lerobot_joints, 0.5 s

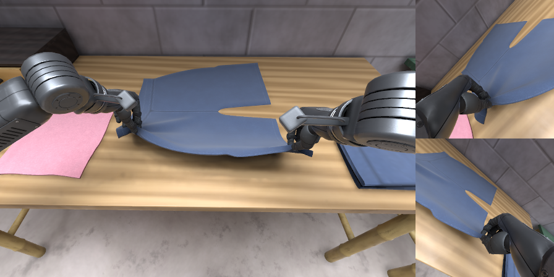R joints 89 57 -63 138 63 -98 73, 420 -190 123, 0 0 -100, 100 -1 0, 0, tips 16 54 119, 21 67 125, 3 61 124, -13 61 121, -27 63 110. L joints 78 52 -59 116 59 -81 42, 521 191 87, 0 0 -100, -97 26 0, 0, tips 18 -41 126, 22 -55 127, 9 -53 126, -13 -47 122, -27 -49 110. Torso joints 185. Base. Head 0 40. Camera 157 0 464, 65 0 -76, 0 -100 0
{"right_j1.pos": 89.0, "right_j2.pos": 56.6, "right_j3.pos": -63.5, "right_j4.pos": 137.6, "right_j5.pos": 62.8, "right_j6.pos": -98.1, "right_j7.pos": 73.5, "right_grip.pos": 0, "right_thumb_x.pos": 15.9, "right_thumb_y.pos": 54.3, "right_thumb_z.pos": 119.1, "right_index_x.pos": 20.8, "right_index_y.pos": 66.6, "right_index_z.pos": 124.6, "right_middle_x.pos": 3.1, "right_middle_y.pos": 61.1, "right_middle_z.pos": 124.2, "right_ring_x.pos": -12.5, "right_ring_y.pos": 61.4, "right_ring_z.pos": 121.2, "right_little_x.pos": -27.3, "right_little_y.pos": 63.4, "right_little_z.pos": 109.6, "left_j1.pos": 78.1, "left_j2.pos": 52.1, "left_j3.pos": -58.7, "left_j4.pos": 116.1, "left_j5.pos": 59.3, "left_j6.pos": -81.1, "left_j7.pos": 42.3, "left_grip.pos": 0, "left_thumb_x.pos": 17.5, "left_thumb_y.pos": -41.4, "left_thumb_z.pos": 125.9, "left_index_x.pos": 21.7, "left_index_y.pos": -55.3, "left_index_z.pos": 127.1, "left_middle_x.pos": 8.7, "left_middle_y.pos": -53.2, "left_middle_z.pos": 126.3, "left_ring_x.pos": -12.8, "left_ring_y.pos": -47.0, "left_ring_z.pos": 121.7, "left_little_x.pos": -27.3, "left_little_y.pos": -49.3, "left_little_z.pos": 109.5, "t1.pos": 185.4, "forward.pos": 0.0, "left.pos": 0.0, "turn_left.pos": 0.0, "pan.pos": 0.0, "tilt.pos": 40.1}

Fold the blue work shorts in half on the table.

{"right_j1.pos": 93.2, "right_j2.pos": 55.3, "right_j3.pos": -60.3, "right_j4.pos": 136.1, "right_j5.pos": 68.5, "right_j6.pos": -101.7, "right_j7.pos": 72.8, "right_grip.pos": 0, "right_thumb_x.pos": 20.6, "right_thumb_y.pos": 79.4, "right_thumb_z.pos": 101.5, "right_index_x.pos": 20.0, "right_index_y.pos": 47.1, "right_index_z.pos": 117.9, "right_middle_x.pos": 4.0, "right_middle_y.pos": 52.4, "right_middle_z.pos": 120.6, "right_ring_x.pos": -12.5, "right_ring_y.pos": 61.5, "right_ring_z.pos": 121.2, "right_little_x.pos": -27.2, "right_little_y.pos": 63.5, "right_little_z.pos": 109.6, "left_j1.pos": 80.3, "left_j2.pos": 52.1, "left_j3.pos": -57.3, "left_j4.pos": 117.8, "left_j5.pos": 61.0, "left_j6.pos": -84.9, "left_j7.pos": 44.6, "left_grip.pos": 0, "left_thumb_x.pos": 21.5, "left_thumb_y.pos": -89.3, "left_thumb_z.pos": 98.3, "left_index_x.pos": 18.7, "left_index_y.pos": -25.7, "left_index_z.pos": 112.7, "left_middle_x.pos": 4.5, "left_middle_y.pos": -38.5, "left_middle_z.pos": 118.2, "left_ring_x.pos": -12.7, "left_ring_y.pos": -46.6, "left_ring_z.pos": 121.5, "left_little_x.pos": -27.2, "left_little_y.pos": -49.2, "left_little_z.pos": 109.5, "t1.pos": 185.4, "forward.pos": 0.0, "left.pos": 0.0, "turn_left.pos": 0.0, "pan.pos": -0.1, "tilt.pos": 40.1}
